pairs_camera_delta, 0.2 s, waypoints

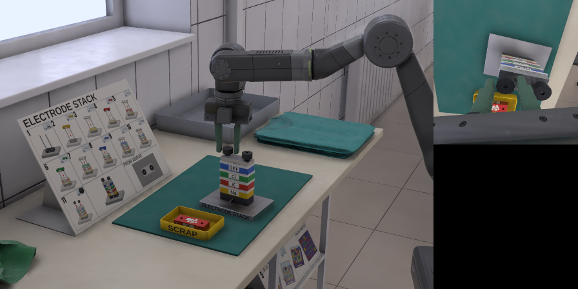R 28 8 1613, -1 94 35, 97 10 -24, 33. Camera 739, 0 -94 -35

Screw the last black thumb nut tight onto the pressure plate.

position x=+0 y=+0 z=+0 rotation rx=+0.0 ry=-26.7 rz=-10.2
